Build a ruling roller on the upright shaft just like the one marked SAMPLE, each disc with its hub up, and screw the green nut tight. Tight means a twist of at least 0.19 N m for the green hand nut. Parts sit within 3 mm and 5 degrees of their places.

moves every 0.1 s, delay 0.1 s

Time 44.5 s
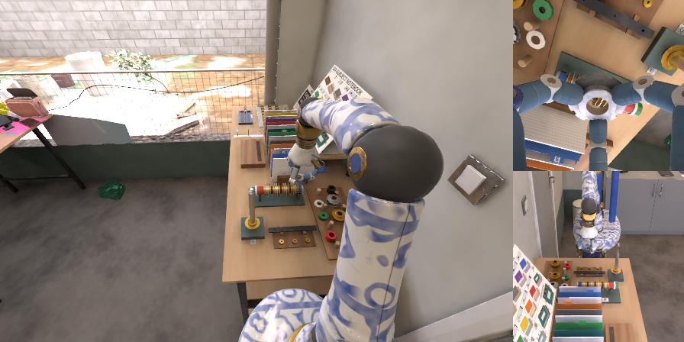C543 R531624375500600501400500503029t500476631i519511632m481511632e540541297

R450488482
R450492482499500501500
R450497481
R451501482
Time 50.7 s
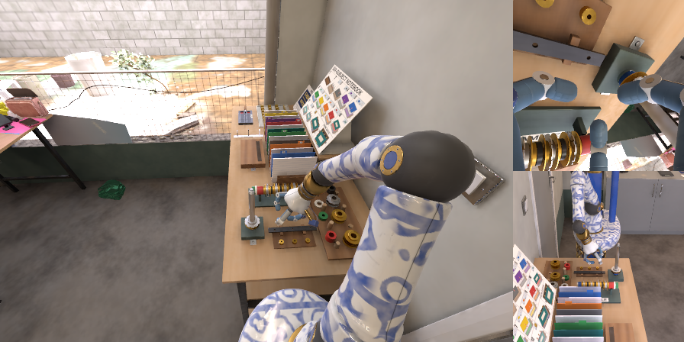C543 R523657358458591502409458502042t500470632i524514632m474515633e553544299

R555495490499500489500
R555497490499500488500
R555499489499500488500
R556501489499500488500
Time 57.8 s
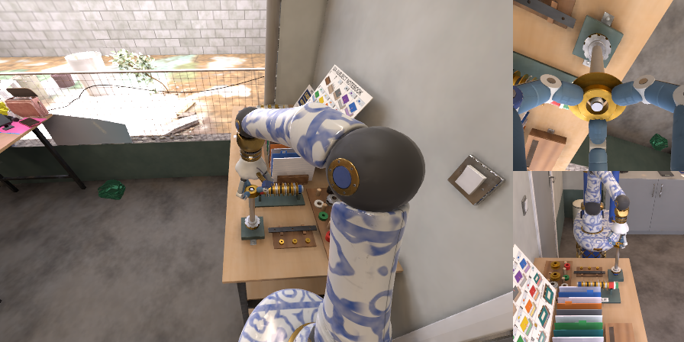C543 R493626361500600500400500502030t500476631i520511631m480511631e531539292

R500506500
R500506500
R501505501
R502504502
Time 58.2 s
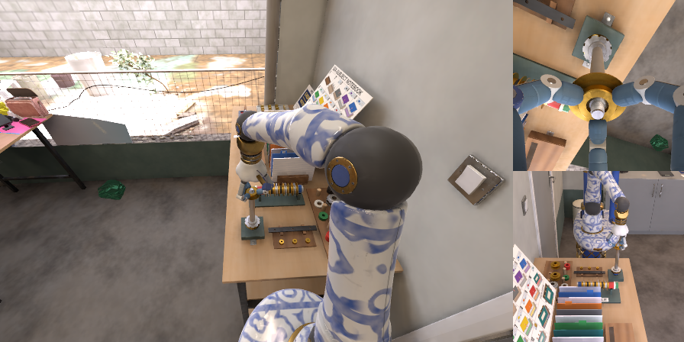C543 R493628361500600500400500502030t500476631i519511631m480511631e531539293

R502503503
R502502503i487495492m513496493
Rt500504499i487495493
Rm512496493
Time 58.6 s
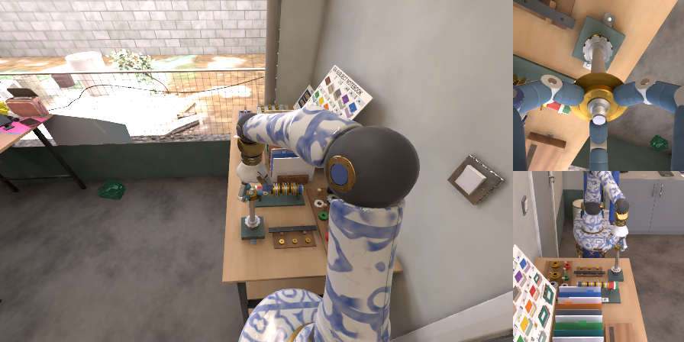C543 R494630362500600500400500502030t500477631i520512631m481511631e531540294

Rt500503499
R502500503t500502499i491497496m508497496
R504500505t500500499i497499499m502499499
R505501507t500499500i500500501m499500500
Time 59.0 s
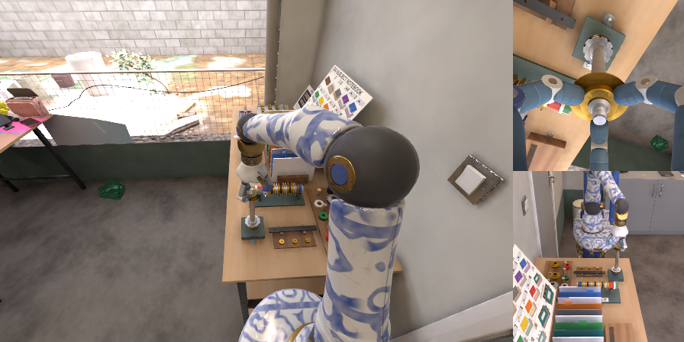C543 R494630362500600500400500502030t500477631i521512631m481512631e531540294

R506503507t500498500i500500499m498500500
R506505505t500497500i499499498m497501500
R507506503t500497500i497498498m497502500
R507507501500500501500t500496500i497497497m496502500
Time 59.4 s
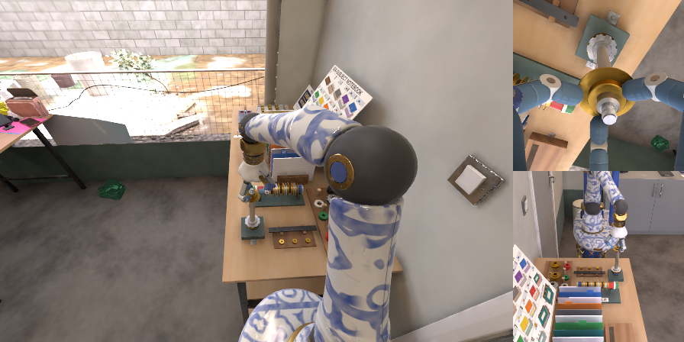C543 R495631363500600500400500502038t500475631i528517633m480512631e531540296

R507508501500500506500i495496497
R506510501500500512500i494495496
R505513501500501516500i492495497
R503515501501501518500i491495497
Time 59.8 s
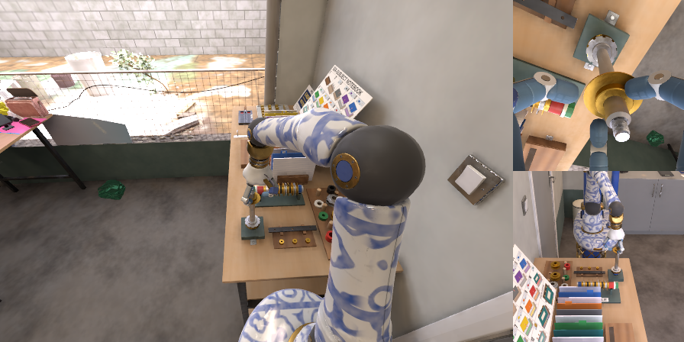C543 R497635363489599500401489501044t500471631i530516632m476514631e535540295

R501516502501500519500
R501517502501500519500i490497497
R502519503501501519500i490497496
R501522503501501518500i489497496
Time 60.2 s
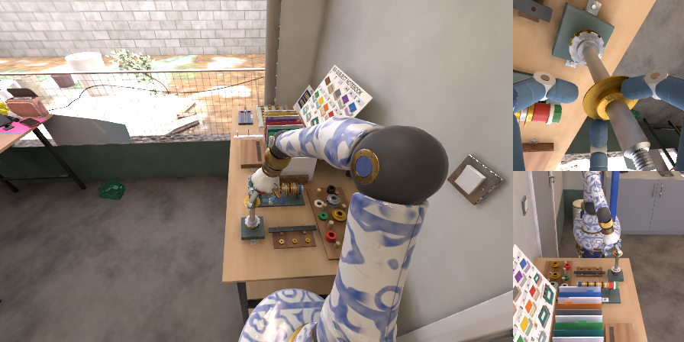C543 R497641363467594500406467501043t500471631i529514632m476514631e541541296

R501530503501501512500
R501538504501501506500i488498496
R501543503
R501541503i487498495
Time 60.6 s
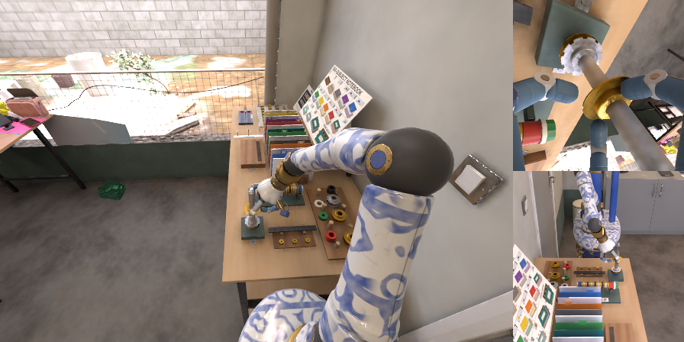C543 R496652362451587500413451501043t500471631i528514632m476514631e549546304

R501532503i486498495
R501521504
R501511504i486497495
Ri485497495
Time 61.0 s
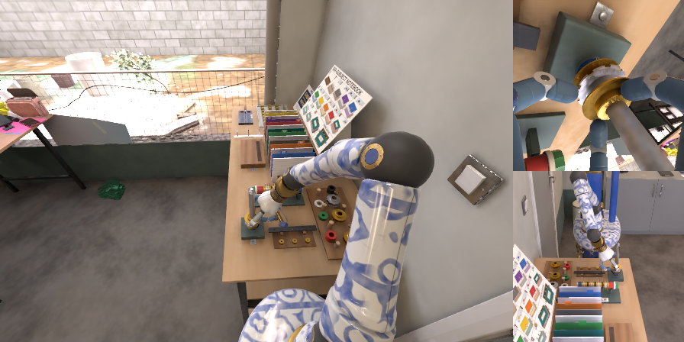C543 R496666362450587500413450501042t500471631i528515632m476514631e553552312

R501501504
hold
R502500503i485497494
R505498500
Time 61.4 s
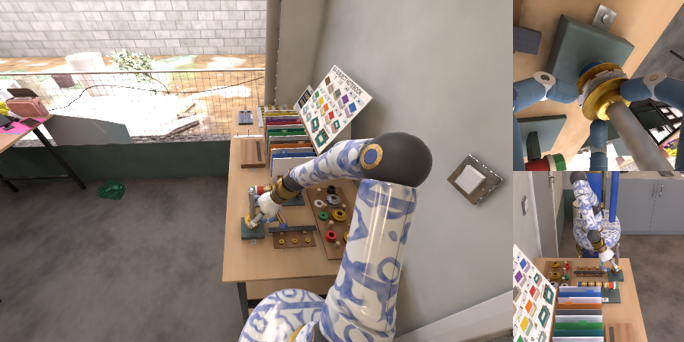C542 R496666362450587501413450501042t500471631i527515632m476514631e553553312

R511494498i485497493
R524484499i486496493
R536475504
R542473510499500497500t500500501i503500502m499501501
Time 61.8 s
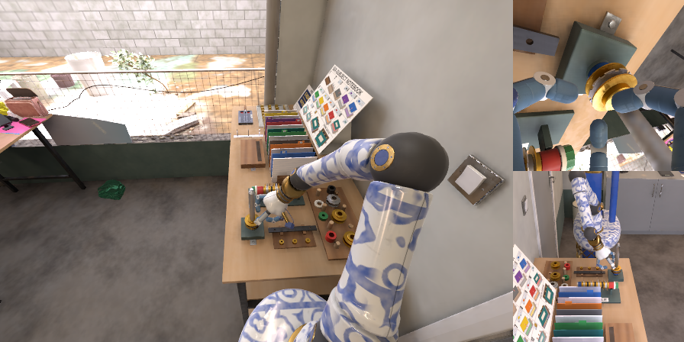C543 R503662361450587502413450502034t500471631i514513626m476514631e555550308

R545475518499501494500t500499501i511502506
R546480525499501492500t500499501i512503506
R547485529499501491500m499500501
R547490531499502490500
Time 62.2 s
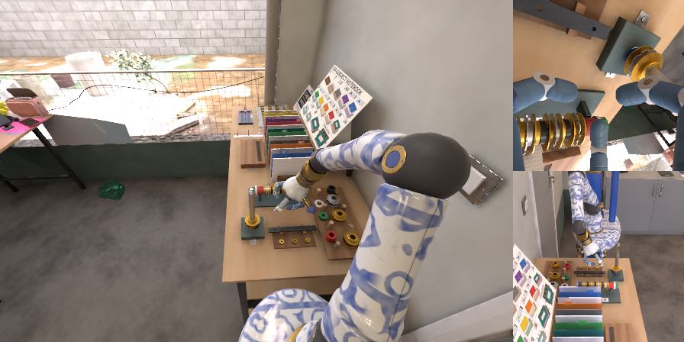C543 R524652371459591501409459503041t500470632i524514632m475515632e556548304

R547495532499502490500i502501501
R547498532499502490500
R547502532499502490500i501500500
R547505531499502489500
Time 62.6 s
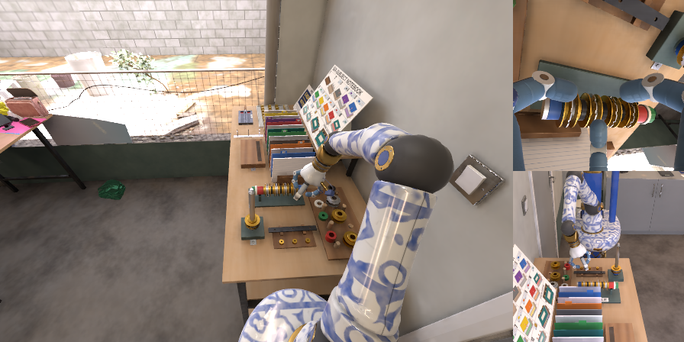C543 R542651382471596501405471506043t500470632i525515633m474515633e558552309

R547507531499502489500
R546508532499502490500
R546509532499502490500
R547509532499502489500
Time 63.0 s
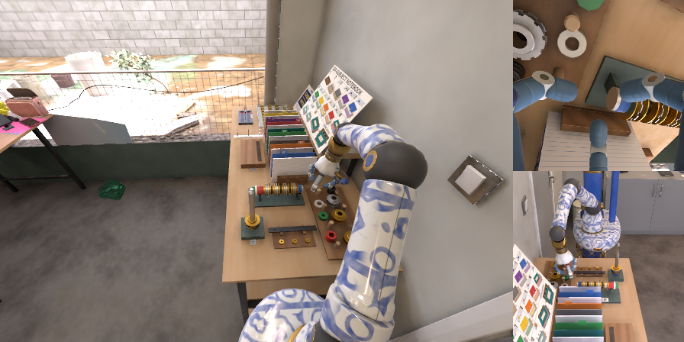C543 R561653395484599499402484509043t500470632i526515632m474515633e561562319

R545512531499502489500
R541522528500502491500
R532530523500501493500
R519531514500501495500
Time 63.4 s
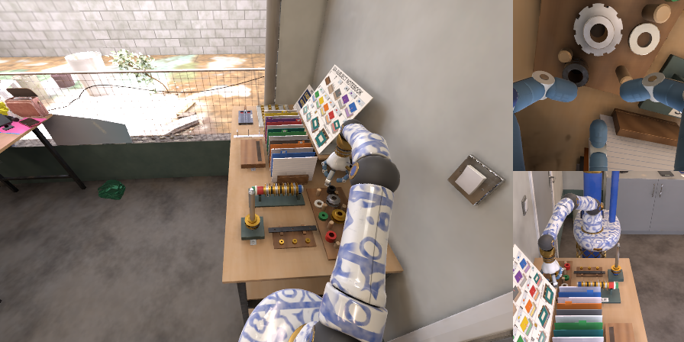C543 R579660407496600497401497512043t500470632i526515632m474515633e563579330

R508526506
R502515502
R500505501501500499500
hold
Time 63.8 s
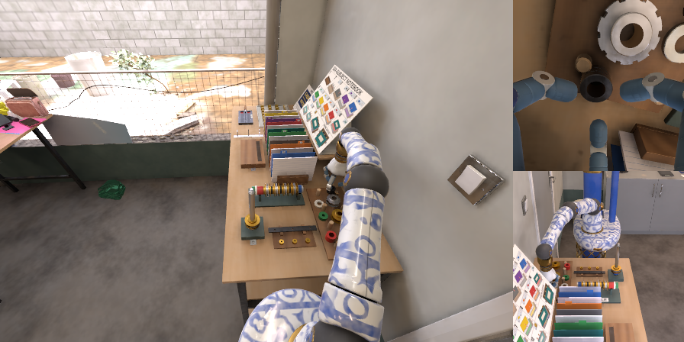C543 R583669410500600497401500512043t500470632i526515632m474515633e564589334

R500499500
R501502500
R502508500501503500500
R502513500501504499500
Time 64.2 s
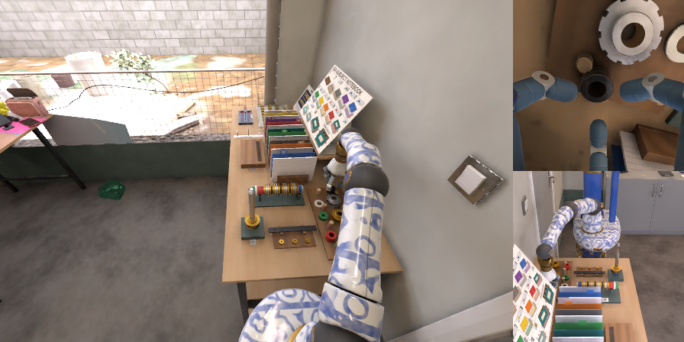C543 R583669410500600498401500513043t500470632i526515632m474515633e563589334

R501515500
R500513501500501500500
R500508500
hold
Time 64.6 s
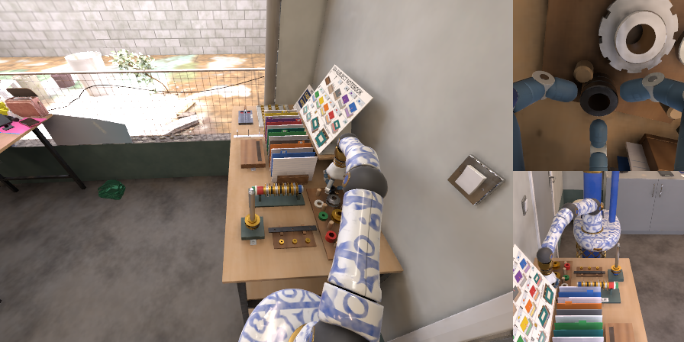C543 R583675410500600498401501516043t500470632i526515632m474515633e564591335

hold
Rt500502500i499499500m501500500
Rt500508500i494497500m506497500
Rt500506500i491495500m509495500
Ri496498500m504497500
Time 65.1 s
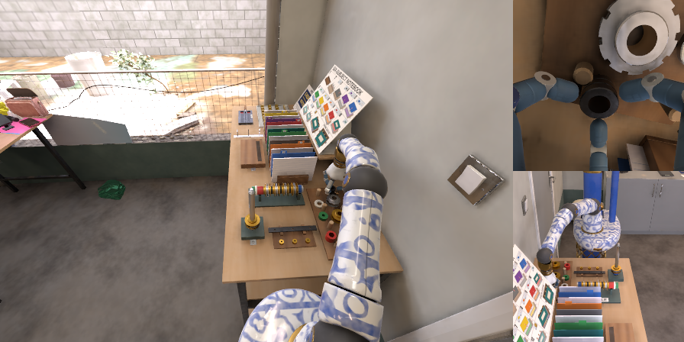C543 R583675410500600498401501516039t500473632i524514632m476514633e564591335

Rt500498500m500499500
Rt500502498i495497496m505497496
Rt500506497i490494494m510495494
Rt500509495i488493492m513494492
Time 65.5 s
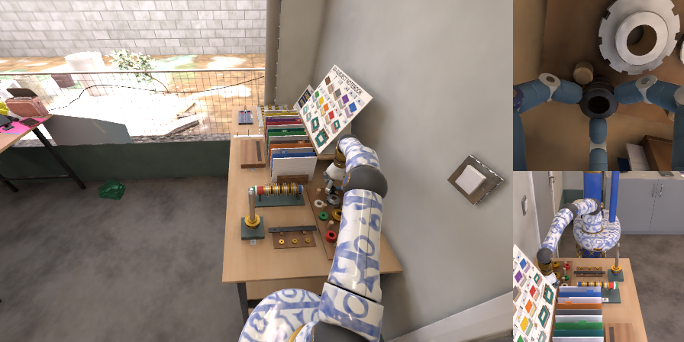C543 R583675410500600498401501516032t500475632i521512632m479511633e564591335

Rt500508496i489494494
Rm511494494
hold
hold
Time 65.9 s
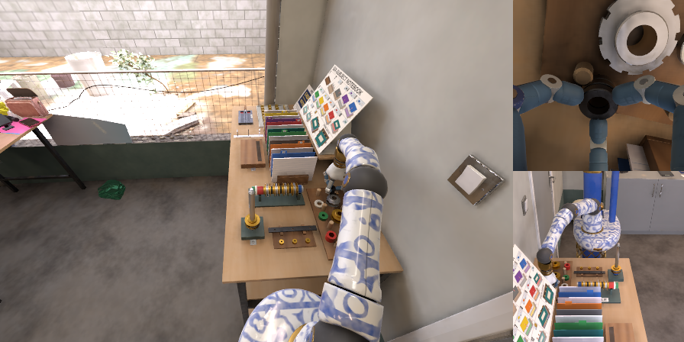C543 R583675410500600498401501516030t500476631i520511631m480511632e564591335

hold
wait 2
R500494500
R500486500
R499473499
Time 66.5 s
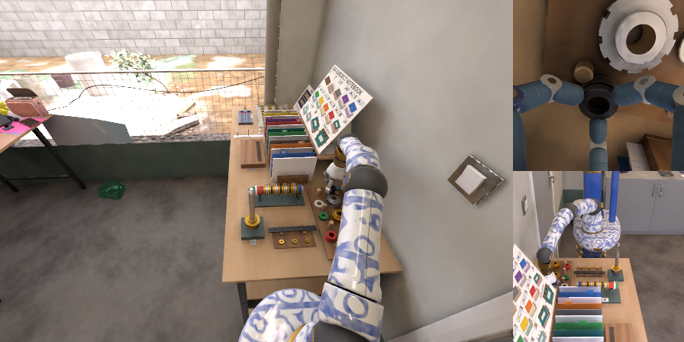C543 R583674410501600498401501516030t500476631i520511632m480511632e564591335

R497461498500499500500
R493452496
R487450493500499500500
R479453489500498500500
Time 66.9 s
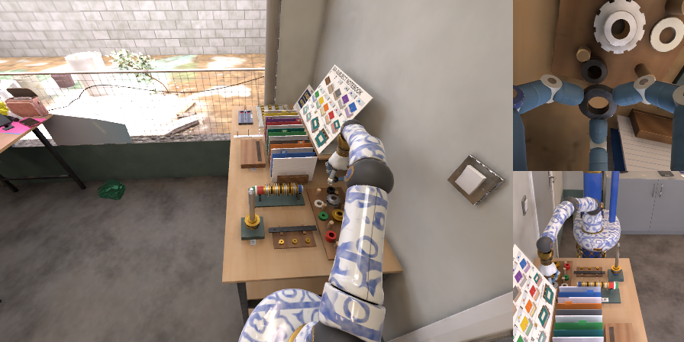C543 R581657409501600499401501516030t500476631i520511632m480511632e562583332

R472457485
R466464481499498500500
R461470478499497501500
R457476477499497501500
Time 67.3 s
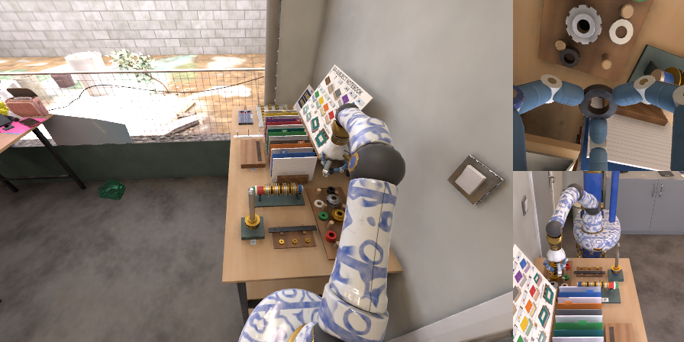C543 R569641402501600499401501513030t500476631i520511632m480511632e557567324

R455479476500497501500
R455482475i490493494
R455483475499498500500
R455483476499497500500
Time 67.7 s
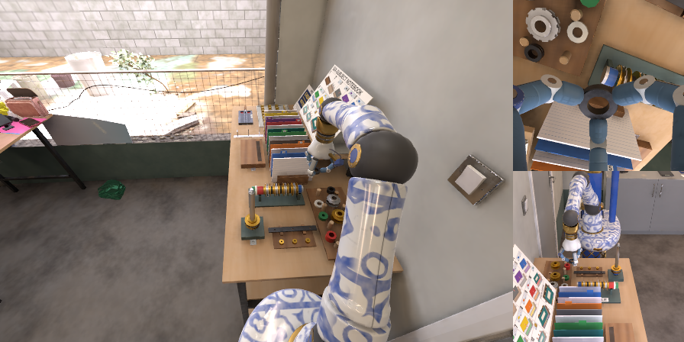C543 R551632392500600500400500509030t500476631i520511632m481511632e549553314

R454483476
R454482475499497501500
R454483475
R454485476500498501500
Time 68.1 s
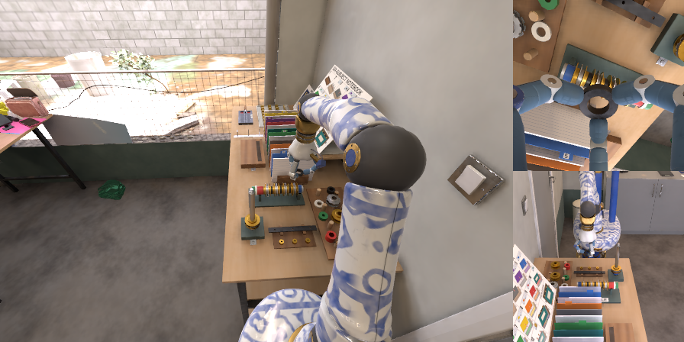C543 R532625382501600500400501505030t500476631i520511632m481511632e542545304

R454487476500498501500
R453491475499498500500
R453495475499498500500m510493493
R454499475
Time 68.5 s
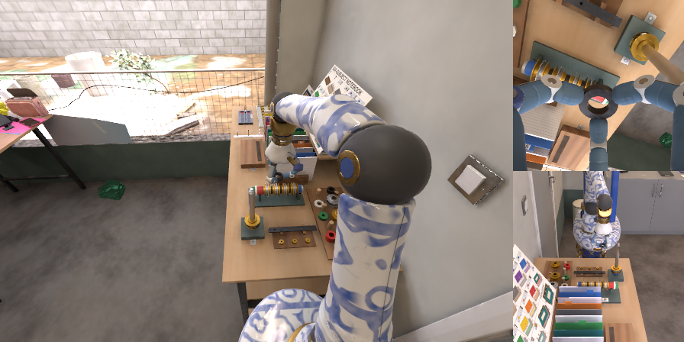C543 R513620371501600500400501503030t500476631i520511632m481511632e535540295

R455501475
R463503480
R473504486
R486503492
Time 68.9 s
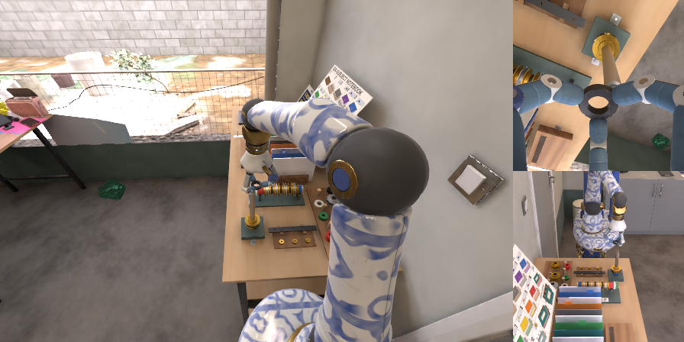C543 R496621362501600500400500502030t500476631i520511632m481511632e531538291

R494501497
hold
hold
hold
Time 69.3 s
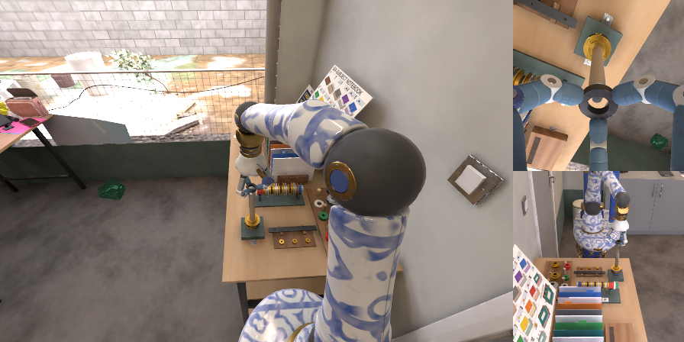C543 R493622361500600500400500502030t500476631i520511632m481511632e530538290

R501501500
R501504501
R500505502
R500506501
R500506500
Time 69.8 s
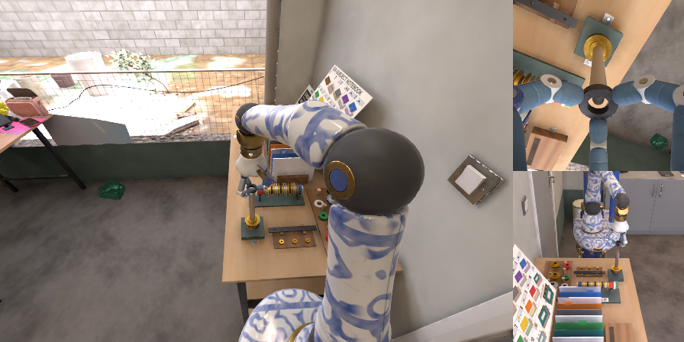C543 R494623361500600500400500502030t500476631i520511632m481511632e530538291

R501506499m510492493
R500505500
R500505500
R500506500
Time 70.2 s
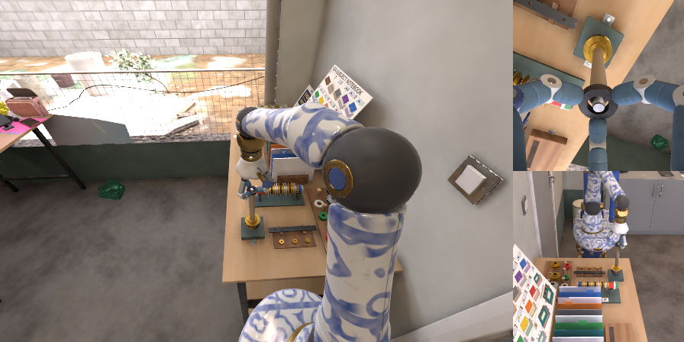C543 R494626361500600500400500502030t500476632i520511632m480510632e530539292

R500506500
R501506500
R502505502i491494495m509494494
R503504503t500505498i494495497m507495496
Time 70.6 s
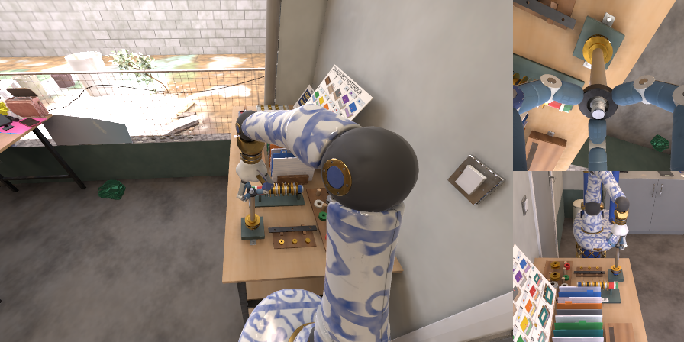C543 R494628361500600500400500502030t500476631i520511632m480510632e530539293

R503503503t500506497i492494495m508494495
Rt500507496i490493494m509493494
Ri489492493
R502501502
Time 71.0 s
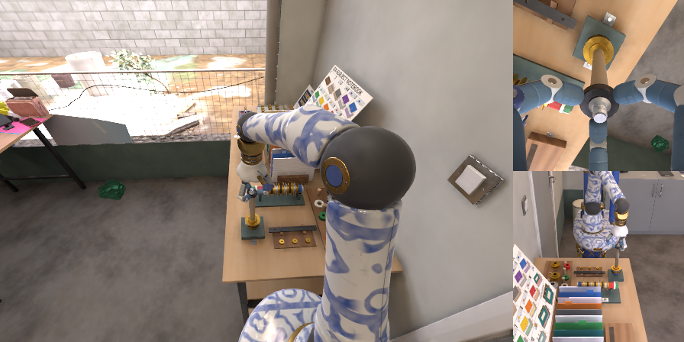C543 R494629362500600500400500502030t500477631i521511632m481511631e530539294

hold
R503501503t500504498i494496497m505496497
R504501505t500501500i499500500m501500500
R505502507t500499500i501500500m499500500
R506504506t500497500i500499500m498501500
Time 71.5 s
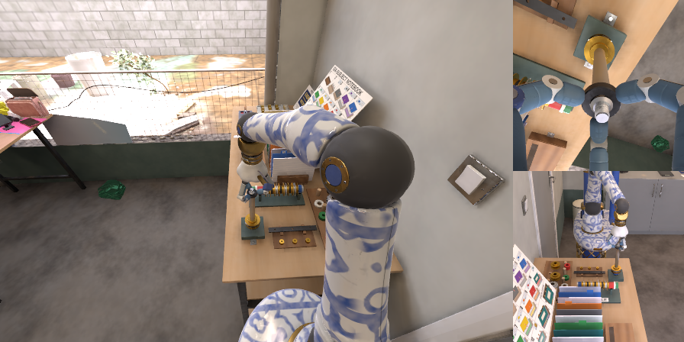C543 R494629362500600500400500502031t500477631i524514633m482511631e530539294

R507505504t500496500i499498499m497501500
R507506502t500496500i497498498m497502500
R507507502500500503500t500496501i497499498m495503501
R506508502501500508500m495503501
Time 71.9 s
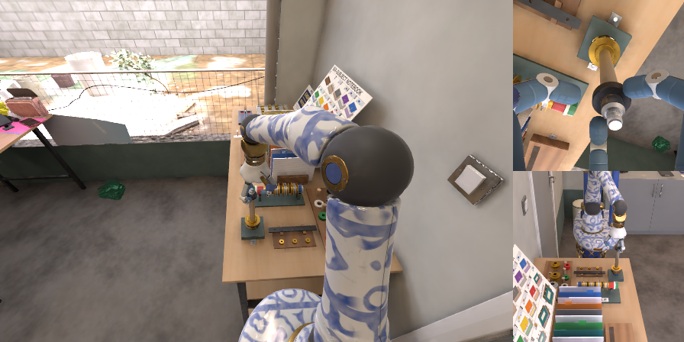C543 R496632363500600500400500502041t500473631i530516634m479512631e530540295

R505511501501500513500t500498501i494499498
R503514500501500517500t500499501i493498498
R502516501501500518500i493498498
R501516502501501519500i492498497
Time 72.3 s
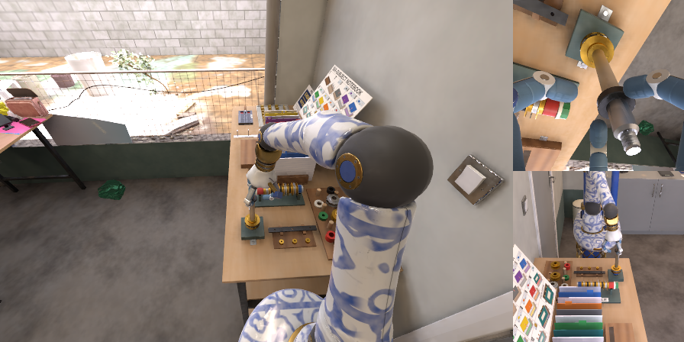C543 R497637363481598500402481501046t500470632i530516633m474515632e534539294

R501517502501501519500
R500518502501501519500i492499497
R501524503501500516500i491499498
R501532503501500510500
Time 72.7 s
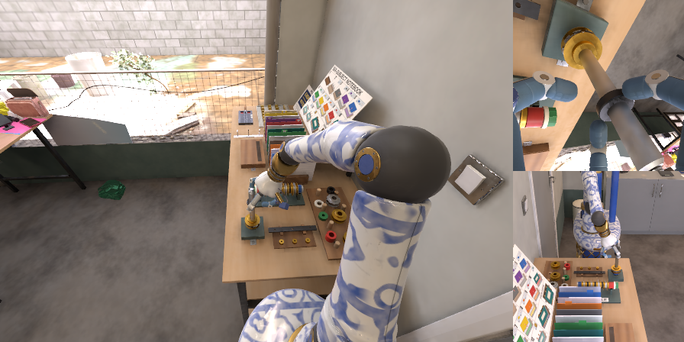C543 R496644363456590501410456501045t500470632i529516632m474515632e542541297

R501539503500501505500i491498498
R500542503500501502500i490497497
R501537503i490497497e506517524
R501528503i489497497e503513517
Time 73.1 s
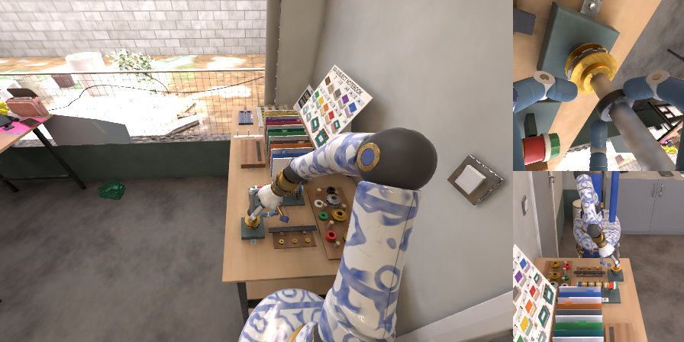C543 R496660363450587500413450501046t500470633i529517633m474515632e548547307

R501517502i489496497e502508510
R501508503i488496496e501504505
hold
hold
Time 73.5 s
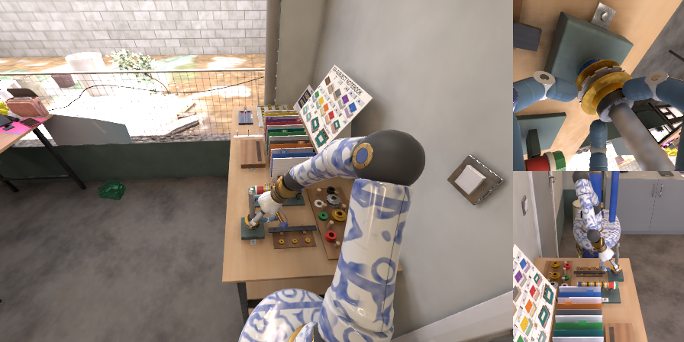C543 R496666362450587500413450501045t500470633i528516633m474515632e549551311

Ri488495496
R502499501
R505497498
R515491496i488495495
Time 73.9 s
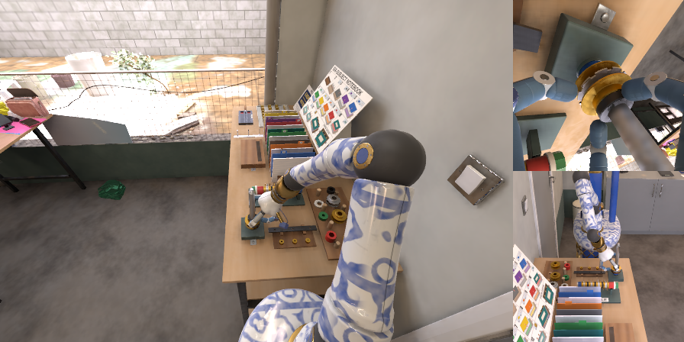C543 R497666362450587501413450501044t500470633i526516633m474515632e549551311

R528481498
R539476497500500498500i495499498
R547478495500500496500i506502502
R552484493499500493500i509503503
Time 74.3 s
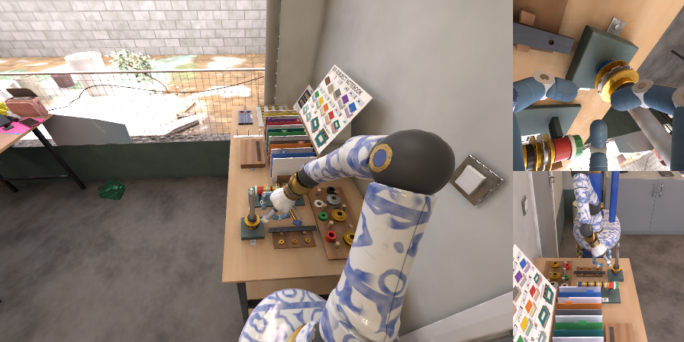C543 R509658360452588502412452501037t500470633i516512629m474515632e552547304

R555492491499500490500i508503503
R556498490499500489500i505502502
R556500490499500489500
R556501490499500488500
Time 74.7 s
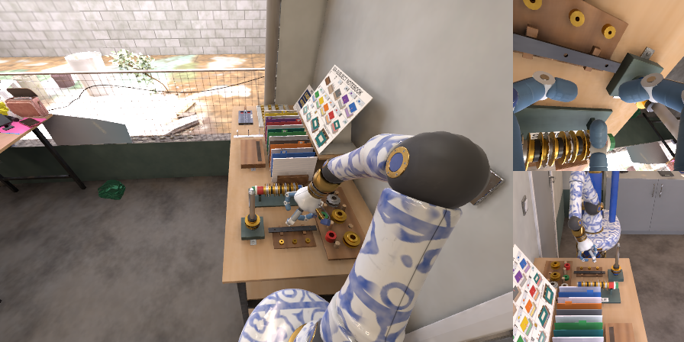C543 R532655357463593501407463502043t500470633i525515632m474515632e553543296

R556502490499500488500
R556502489499500488500
R556502489499500488500
R556502490500500488500
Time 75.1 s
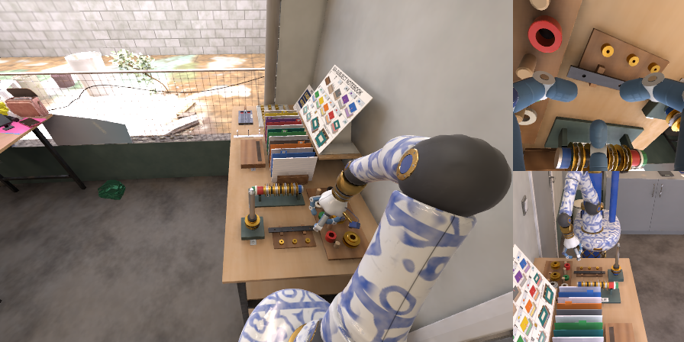C543 R556656352478598501402478502043t500470633i526515633m474515632e554542293

R556502490500500488500
R554508490499500488500
R549519491499501489500
R537526494499500491500
